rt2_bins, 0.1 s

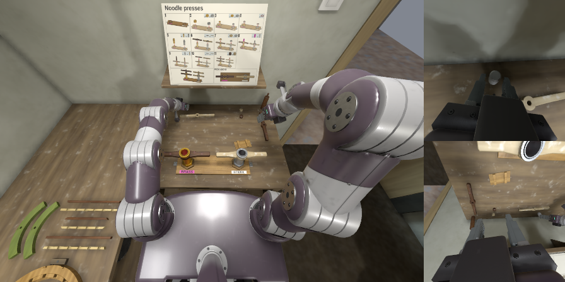R 451 -240 271, 42 9 -90, -21 98 0, 49. L 758 189 54, 69 -19 -70, -26 -97 0, 38. Base. Head 0 57. Camera 13 0 758, 54 0 -84, 0 -100 0

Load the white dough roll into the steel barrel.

0 128 128 128 128 128 128 122 131 127 126 128 128 128 152 128 128 128 128 128
